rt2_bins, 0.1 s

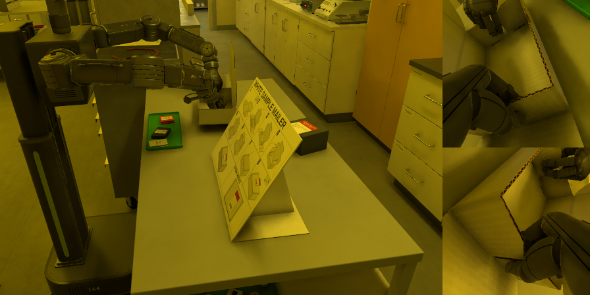R 588 -74 31, 39 -20 -90, 22 97 -13, 0, tips 10 32 104, 21 43 106, 6 44 104, -8 36 47, -18 35 42. L 580 149 33, -8 6 -99, -19 98 7, 0, tips 10 -35 103, 20 -41 105, 5 -46 105, -9 -36 47, -18 -36 42. Base. Camera 404 -1365 621, 12 86 -49, 99 -15 -2

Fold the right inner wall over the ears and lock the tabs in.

0 128 128 128 128 128 128 251 128 127 128 128 130 128 128 129 128 128 128 128 128 128 128 128 128 128 128 128 128 255 128 128 128 128 128 128 128 128 128 128 128 128 128 128 128 128 128 128
